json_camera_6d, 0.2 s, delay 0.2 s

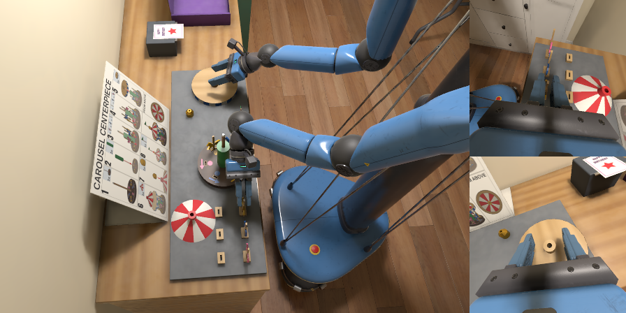R -72 -291 1292, -82 16 54, 14 -87 47, 56. L 27 129 1049, 4 98 18, -100 5 -6, 16. Base. Camera 1090, 3 -47 -88
{"right": {"position": [-0.072, -0.291, 1.292], "rotation": [-0.549, -0.459, -0.699, 0.139, -0.874, 0.465], "gripper": 0.056}, "left": {"position": [0.027, 0.129, 1.049], "rotation": [0.068, 0.174, -0.982, -0.997, 0.053, -0.059], "gripper": 0.016}, "base": [0.000, 0.000, 0.000]}

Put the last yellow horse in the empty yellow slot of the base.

{"right": {"position": [-0.072, -0.291, 1.292], "rotation": [-0.548, -0.459, -0.699, 0.139, -0.874, 0.465], "gripper": 0.056}, "left": {"position": [0.027, 0.130, 1.051], "rotation": [0.061, 0.178, -0.982, -0.997, 0.049, -0.053], "gripper": 0.016}, "base": [0.000, 0.000, 0.000]}
